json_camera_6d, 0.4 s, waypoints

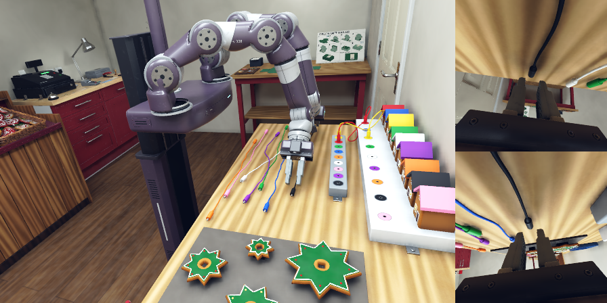R 198 89 850, -19 94 -28, 92 7 -38, 22. L 384 -129 1255, 34 31 89, -92 -9 38, 22. Base. Camera 1359, -11 -90 -43
{"right": {"position": [0.198, 0.089, 0.850], "rotation": [0.336, 0.326, 0.883, 0.923, 0.074, -0.378], "gripper": 0.022}, "left": {"position": [0.384, -0.129, 1.255], "rotation": [-0.195, 0.946, -0.260, -0.921, -0.086, 0.380], "gripper": 0.022}, "base": [0.000, 0.000, 0.000]}

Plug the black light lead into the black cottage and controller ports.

{"right": {"position": [0.201, 0.110, 0.861], "rotation": [0.339, 0.323, 0.884, 0.922, 0.071, -0.380], "gripper": 0.022}, "left": {"position": [0.387, -0.108, 1.265], "rotation": [-0.201, 0.944, -0.262, -0.917, -0.087, 0.388], "gripper": 0.022}, "base": [0.000, 0.000, 0.000]}
